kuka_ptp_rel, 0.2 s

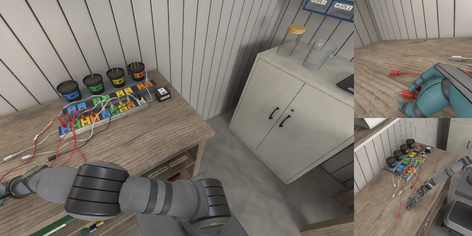R joints -67 48 -21 83 127 25 -53, 399 564 20, -27 78 -56, 95 33 0, 14, tips 13 21 104, 13 58 105, 5 37 62. Torso joints 481. Base. Head -30 49. Camera 7 120 571, 57 -34 -75, -51 -86 0

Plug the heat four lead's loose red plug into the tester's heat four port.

PTP_REL {A1 -1.70, A2 -1.46, A3 -0.71, A4 2.76, A5 2.81, A6 0.21, A7 -2.48}
GRIP(13.9)
